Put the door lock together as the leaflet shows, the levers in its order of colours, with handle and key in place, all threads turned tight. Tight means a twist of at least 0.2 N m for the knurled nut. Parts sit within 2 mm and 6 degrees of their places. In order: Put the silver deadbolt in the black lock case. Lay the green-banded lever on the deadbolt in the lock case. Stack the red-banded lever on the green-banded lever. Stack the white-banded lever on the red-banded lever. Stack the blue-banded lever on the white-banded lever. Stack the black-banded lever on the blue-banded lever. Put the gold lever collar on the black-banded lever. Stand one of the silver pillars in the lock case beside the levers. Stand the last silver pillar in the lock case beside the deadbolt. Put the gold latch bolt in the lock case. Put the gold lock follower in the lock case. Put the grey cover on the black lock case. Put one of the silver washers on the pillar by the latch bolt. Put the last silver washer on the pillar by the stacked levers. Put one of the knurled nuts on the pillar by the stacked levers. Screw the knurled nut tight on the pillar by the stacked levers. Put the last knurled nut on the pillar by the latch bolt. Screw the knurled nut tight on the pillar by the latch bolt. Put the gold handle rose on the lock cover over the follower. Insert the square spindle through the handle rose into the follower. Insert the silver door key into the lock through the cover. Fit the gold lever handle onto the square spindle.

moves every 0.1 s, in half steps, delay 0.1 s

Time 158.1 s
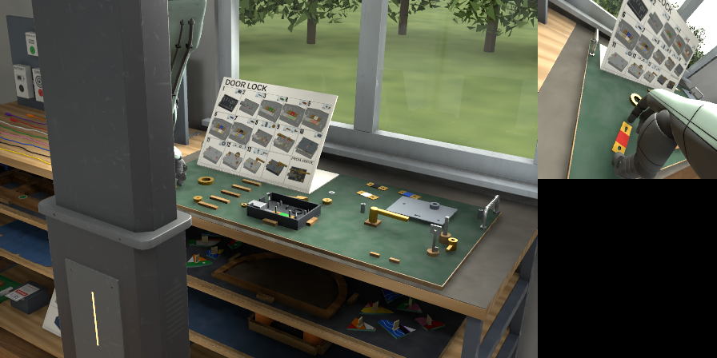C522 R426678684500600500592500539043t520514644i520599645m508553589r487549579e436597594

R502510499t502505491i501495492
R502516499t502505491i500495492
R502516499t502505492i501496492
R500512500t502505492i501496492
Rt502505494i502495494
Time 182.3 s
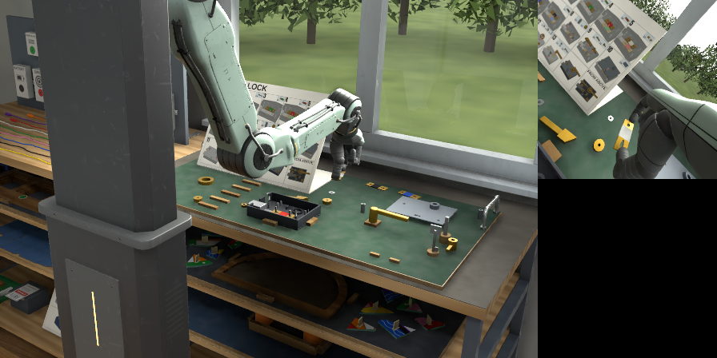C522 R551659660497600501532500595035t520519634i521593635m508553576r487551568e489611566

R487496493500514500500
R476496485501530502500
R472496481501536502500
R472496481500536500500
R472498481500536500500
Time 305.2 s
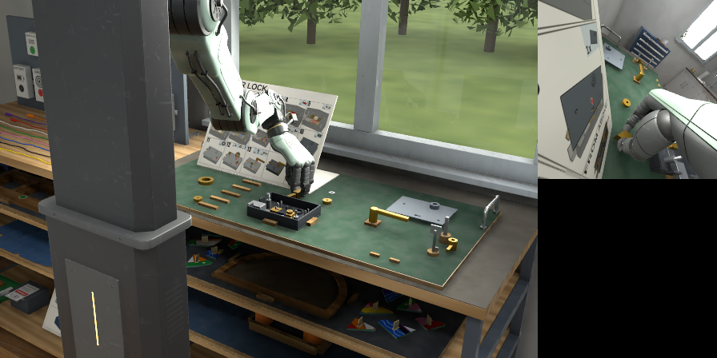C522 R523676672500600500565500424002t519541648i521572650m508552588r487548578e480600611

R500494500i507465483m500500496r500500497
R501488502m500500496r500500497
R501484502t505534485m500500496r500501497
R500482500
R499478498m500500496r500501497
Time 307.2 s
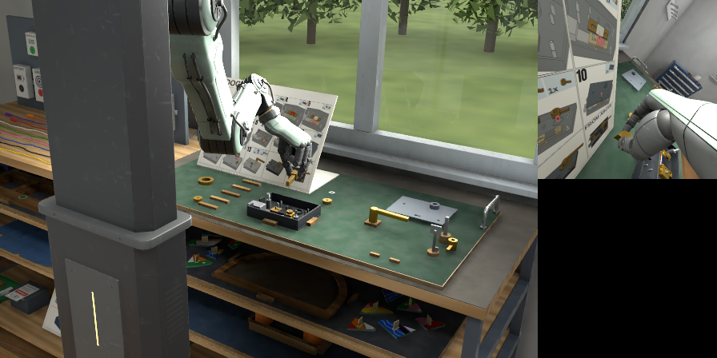C522 R520663676501600499592498460002t519542648i521572650m508554575r487552567e474611600

R481496494500462500500
R480496492499462498500
R480496492501462497500
R480498492502462499500
R477500491500462500500
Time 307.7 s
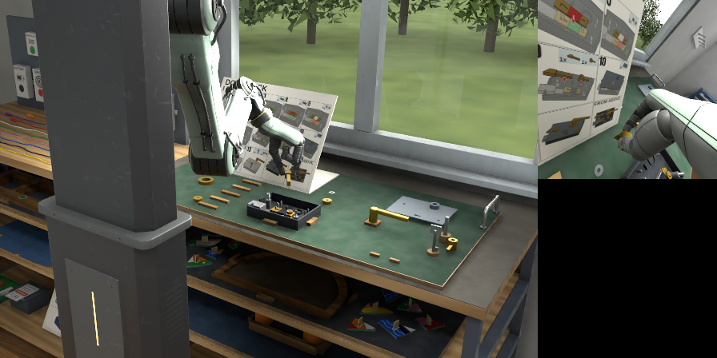C522 R515662674503600499600497499002t519542648i521572650m508554575r487552567e470620588

R479500491499464498500
R478500489500464500500
R477500487500462500500
R477502487500462500500
R476504485500464500500
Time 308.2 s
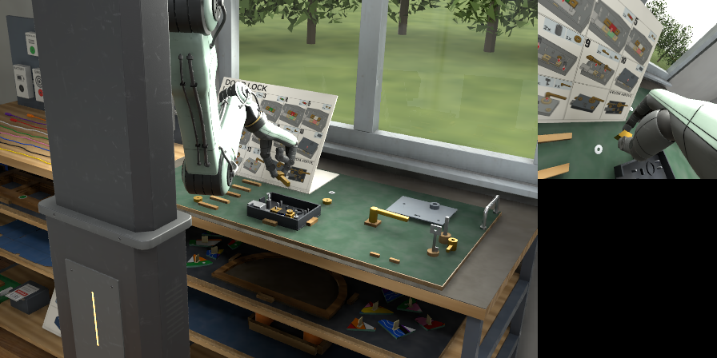C522 R509662671504600500594496535002t519542648i521572650m508554575r487552567e468626575

R475504486502464499500
R474504484502462499500
R472506481500462500500
R470510477500462500500
R468512474500464500500
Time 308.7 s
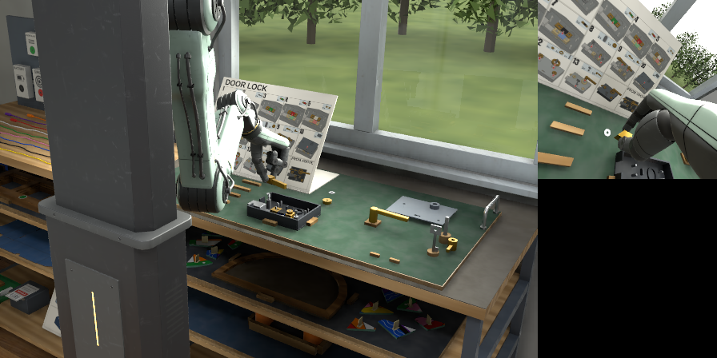C522 R501663667504600502575495566002t519542648i521572650m508554575r487552567e467630562

R470520468500472500500
R473526469500480500500
R483532480500488500500
R495532494
R500522500
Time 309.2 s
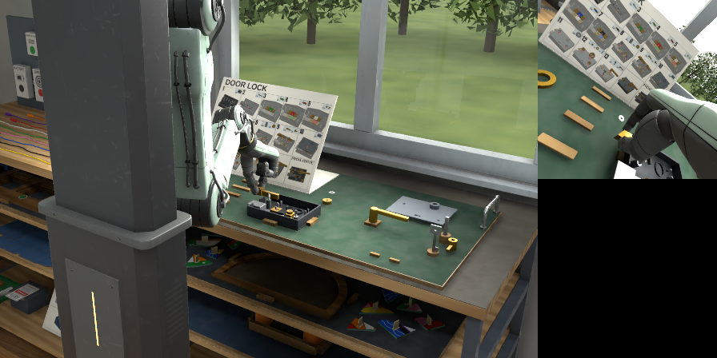C522 R495670660505600503560495580002t519542648i521572650m508554575r487552567e465633549

hold
Rt507534485
hold
hold
hold
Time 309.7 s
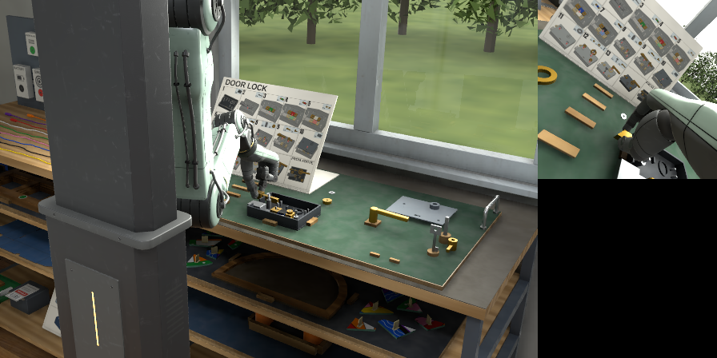C522 R495672661504600503560495580002t520542648i521572650m508554575r487552567e465633549

R502504499500498500500
R503508496498496501500
R501506497
R499502498
hold
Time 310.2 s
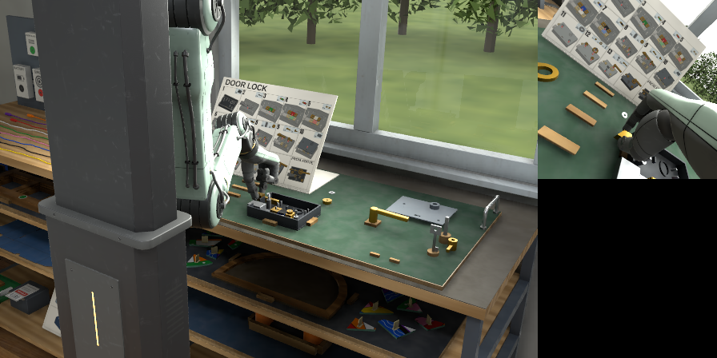C522 R495673660504600502559496581002t520542648i522572650m508554575r487552567e465633548

hold
R500498500500498500500
hold
R502500499
R505500497
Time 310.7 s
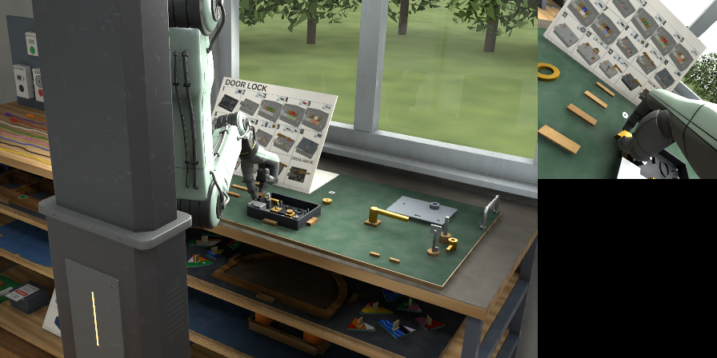C522 R495673660504600502558496581002t520542648i522572650m508554575r487552567e465633548

R507500496497500499500
R506498495
R506498495500500500500
R508500494
R509500495
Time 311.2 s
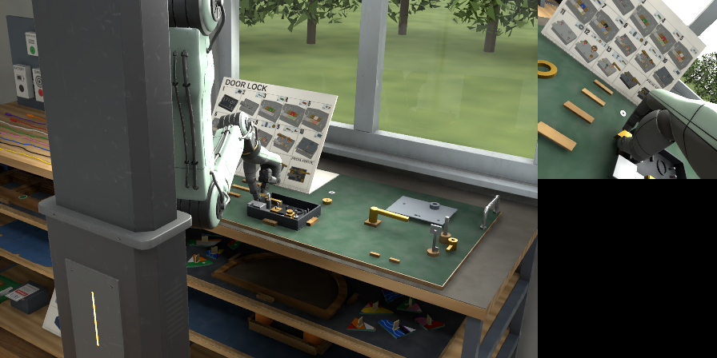C522 R497674659504600501558497582002t520542648i522572650m508554575r487552567e465633548

R507498496
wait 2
R500500500
hold
Rt504526490i505472489
Rt501509497i501490497
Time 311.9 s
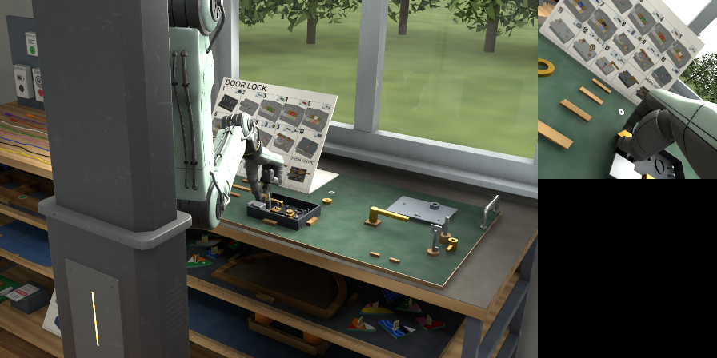C522 R498674658504600501558497581002t520542648i521572650m508554575r487552567e465633547

Rt500499500i501500500
Ri500501500
hold
Rt500500499i500500499
Rt500498499i500502499
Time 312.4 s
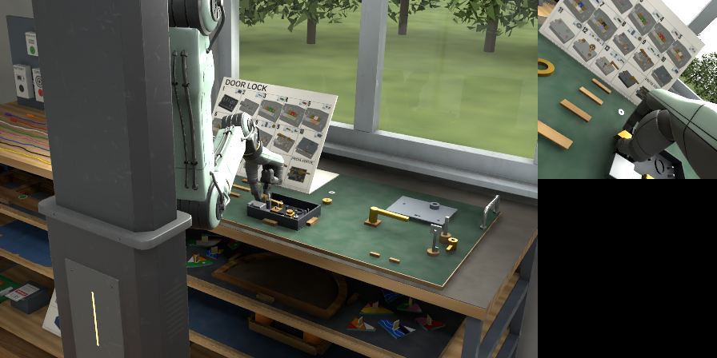C522 R498674658504600501558497582006t520540649i521575650m508554575r487552567e465633547

Rt500493500i499506500m500498503r500498503
Ri499506500m500500505r500497507
Ri499503501m500498509r500497508
Rt500499500i500499500m500499505r500498508
Rm500497506
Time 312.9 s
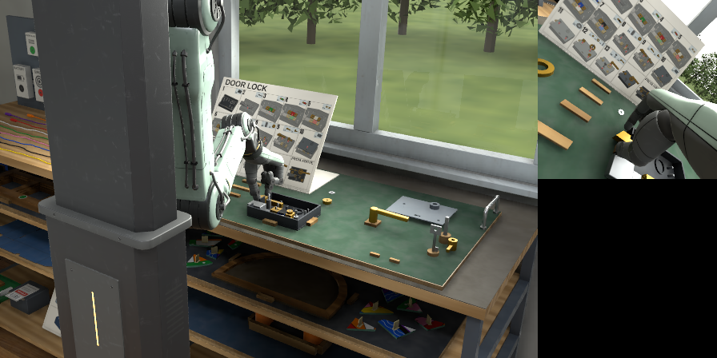C522 R498673658504600501558497582015t520533648i520581650m508553580r487549574e465633547

Rm500499504r500500503
Rm500499504r500500502
hold
Rm500501502
R491500505
R481500512
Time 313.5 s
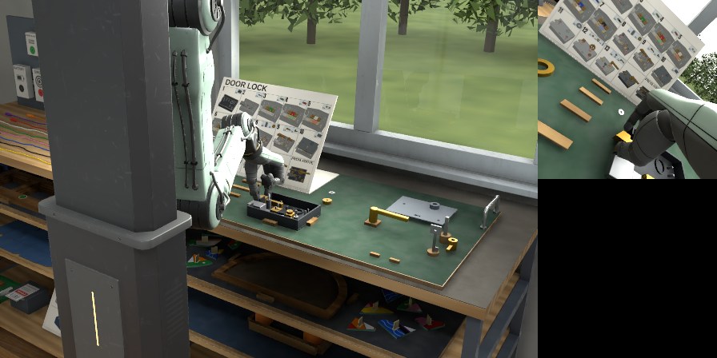C522 R498673658504600501558497582013t520533648i521579650m508551588r487548580e465633547

R479500516m499501501
R480500517
R487502518
R495504521
R504506521
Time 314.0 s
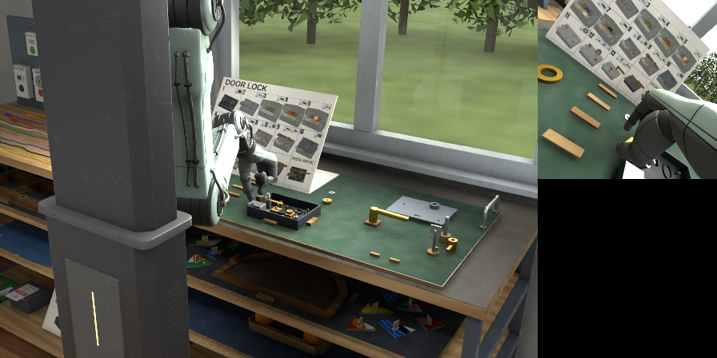C522 R493674662504600501558497581013t520533648i521579650m508552589r487548580e465632550

R510508519
R516508517
R519506510
R521502501
R520500492
